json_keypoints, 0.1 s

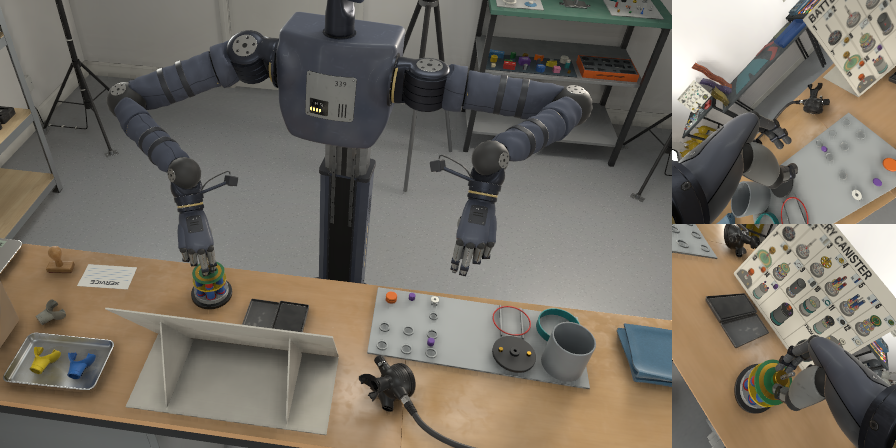R 490 -190 104, -1 0 -100, 84 54 -1, 17, tips 14 30 124, 23 62 125, 6 62 125, -9 40 61, -21 40 56. L 440 379 234, 0 0 -100, -100 0 0, 31, tips 15 -24 125, 24 -70 126, 6 -70 125, -10 -40 66, -21 -39 59. Base. Camera 1375 335 1112, -73 -18 -66, -26 96 3
{"right": {"points": [491.0, -189.8, 224.0, 474.6, -200.1, 104.1, 505.8, -180.2, 103.8], "thumb": [14.4, 30.3, 123.8], "index": [23.4, 62.2, 125.1], "middle": [6.1, 62.5, 125.4], "ring": [-9.5, 40.5, 61.3], "little": [-20.7, 39.7, 55.6]}, "left": {"points": [439.9, 379.0, 354.2, 414.7, 379.3, 234.1, 465.5, 379.0, 234.2], "thumb": [15.4, -24.1, 124.7], "index": [24.0, -69.8, 125.7], "middle": [6.3, -70.0, 125.2], "ring": [-10.2, -40.0, 66.1], "little": [-21.1, -38.7, 59.3]}, "base": [0.0, 0.0, 0.000]}

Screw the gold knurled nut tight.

{"right": {"points": [490.6, -189.2, 223.8, 479.7, -191.8, 103.8, 501.6, -188.0, 103.8], "thumb": [16.0, 41.4, 121.1], "index": [22.3, 54.2, 123.2], "middle": [6.1, 54.5, 122.4], "ring": [-9.5, 40.4, 59.6], "little": [-20.7, 39.6, 53.7]}, "left": {"points": [440.1, 379.2, 353.9, 415.0, 379.5, 233.9, 465.4, 379.3, 233.9], "middle": [6.2, -70.0, 125.2], "ring": [-9.8, -40.7, 66.5], "little": [-20.8, -38.7, 59.3]}}
